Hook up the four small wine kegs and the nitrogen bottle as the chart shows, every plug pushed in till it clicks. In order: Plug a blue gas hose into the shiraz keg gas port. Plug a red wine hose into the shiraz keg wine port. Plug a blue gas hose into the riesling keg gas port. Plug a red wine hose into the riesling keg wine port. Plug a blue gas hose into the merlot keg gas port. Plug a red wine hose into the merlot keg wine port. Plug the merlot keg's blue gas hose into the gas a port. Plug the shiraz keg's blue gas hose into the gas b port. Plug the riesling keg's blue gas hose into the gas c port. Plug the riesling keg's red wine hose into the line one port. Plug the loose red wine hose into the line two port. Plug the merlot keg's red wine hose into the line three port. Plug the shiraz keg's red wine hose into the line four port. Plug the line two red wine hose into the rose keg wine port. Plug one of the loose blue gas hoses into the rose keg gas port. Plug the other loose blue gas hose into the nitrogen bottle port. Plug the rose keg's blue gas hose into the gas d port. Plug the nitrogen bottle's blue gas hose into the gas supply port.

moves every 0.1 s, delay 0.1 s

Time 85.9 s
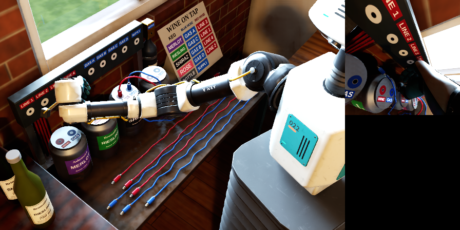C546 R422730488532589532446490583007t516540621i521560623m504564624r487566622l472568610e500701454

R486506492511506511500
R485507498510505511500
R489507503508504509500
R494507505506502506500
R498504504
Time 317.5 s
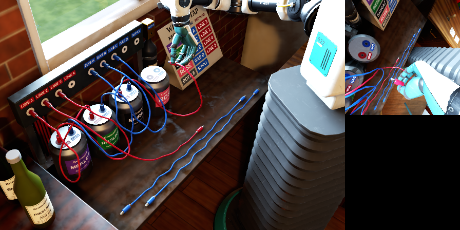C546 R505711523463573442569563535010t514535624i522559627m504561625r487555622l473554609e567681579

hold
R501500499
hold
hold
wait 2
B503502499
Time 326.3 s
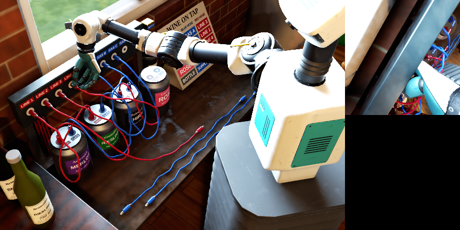C546 R415723505448565444550576541009t511536624i520558627m504561626r487555622l472552609e503681500

hold
Rt508539481i499474489r501494497
R499498500t507529487i500481492m500490495r500498498l499503501
R503498498500500500500t505509497i500498498m500498498r500505499l499508501
R504497498t503494500i499506498m500504499r500508499l500515500
R505495500t503492500i500509499m501505499r500509500
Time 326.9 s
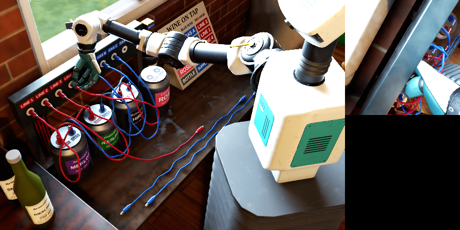C546 R415723505448564444550576541011t513535624i522560627m504561625r487558621l472557610e505682501

R510490504t503492500i500506499m500504500r500507500
R516485507t501495500i500502499r500503500
R522480510t500499500i500499499m500500501
R527477510t499501500i500499500
R535475505498504496500m500499500
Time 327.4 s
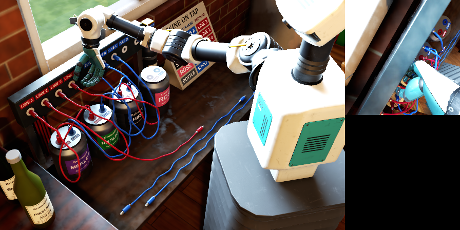C546 R423716509448564444550576541023t515527624i521566625m504566626r487566621l472567609e512682508

R543476498496509492500
R545483490496511490500
R544490485497511490500
R541496480498511489500
R538499478499511488500
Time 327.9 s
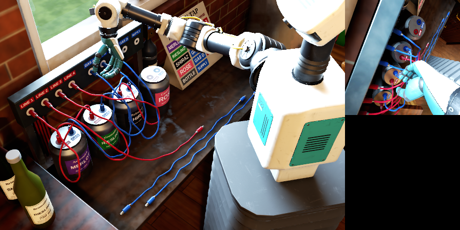C546 R442710506448569450565570529022t515528624i521565625m504565625r487566621l472567609e527678520

R536502476500511488500
R535504476501512488500
R536507476502512487500
R536509476503512487500
R537514476504513487500
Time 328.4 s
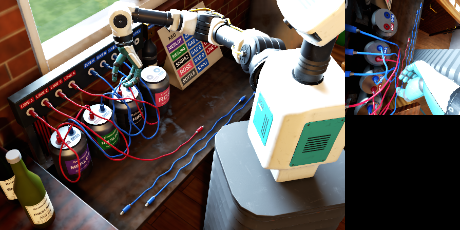C546 R462714494456582463584552513022t515528624i521565625m504565625r487566621l472567609e535674525

R537519478504513486500
R537526481505514485500
R537531485506514486500
R537535489507514486500
R537536495507514487500
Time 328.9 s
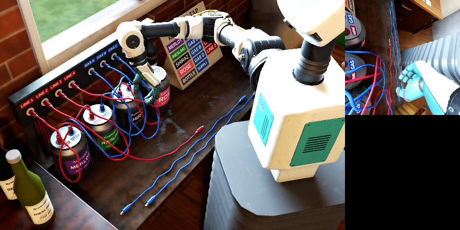C546 R479726487468592479594533497022t515528624i521565625m504565625r487566621l472567609e540678525

R537536500507514487500
R538537505507515488500
R538537508506515489500
R539536512506515489500
R539536515506515490500
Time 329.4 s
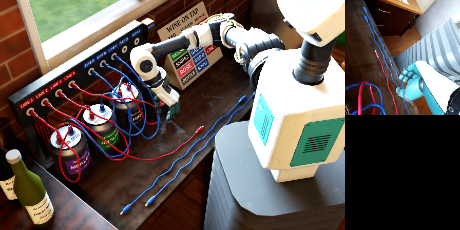C546 R499745490485599497596514476022t515528624i521565625m504565625r487566621l472567609e548678527

R538536519506516490500
R537536521504517492500
R536535522503517493500
R534535525502518494500
R530534525500518496500
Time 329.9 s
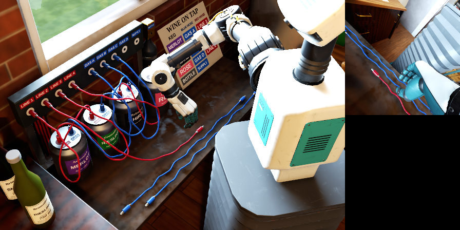C546 R519764501500600507586503450022t515528624i521565625m504565625r487566621l472567609e556674529

R522527520499516498500
R514519513499512499500
R506509506
R502502501500502500500
hold
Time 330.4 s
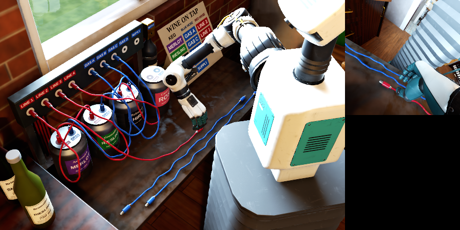C546 R527775508504600505574500433022t515528624i521565625m504565625r487566621l472567609e561677528

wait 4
R499498499
hold
hold
hold
R503513504
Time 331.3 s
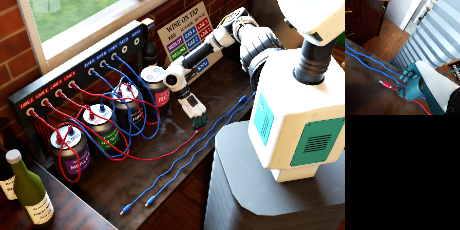C546 R527775508504600505574500433022t515528624i521565625m504565625r487566621l472567609e561677528

R507527508
R509532508
R507527506
R504521503
R501517500
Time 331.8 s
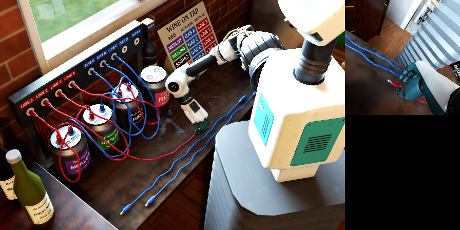C546 R530789512504600504574500433022t515528624i521565625m504565625r487566621l472567609e566692521

R499513499
R499509498
R500504499
R499502499
Rm500501501
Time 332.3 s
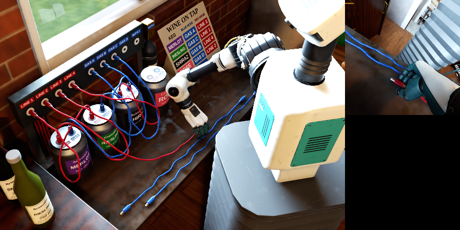C546 R530792512504600505574500433022t515528624i521565625m504564625r487566621l472567609e566696519

Rm500502501
hold
Rt500504500i500496500m500497501r500496500l500495500
hold
Rt500504500i500496500r500496500l500494500
Rt500505500i500496500m500496500r500496500l500494500
Ri500496500m500496500r500496500l500494500
